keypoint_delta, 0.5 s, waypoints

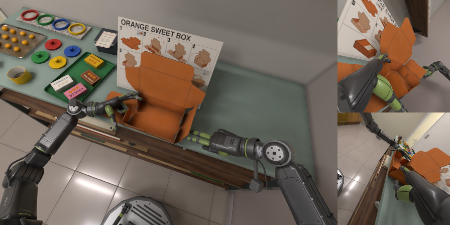R 191 575 147, -13 99 8, -88 -15 45, 55, tips 24 76 101, 27 144 97, -5 147 109, -9 38 59, -21 38 54. L -127 600 296, 83 12 -54, -55 19 -81, 96, tips 17 31 114, 28 -144 96, 20 -129 119, -10 -37 59, -21 -38 54. Base. Camera 1510, 6 89 46, 100 -6 0

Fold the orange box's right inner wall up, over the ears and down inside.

R499500500504501498496499502t500499500i500499500m516508491r500500500l500500500 L503509496512495505502505513t500500500i499500501m488503502r500500500l501500500 B500500500
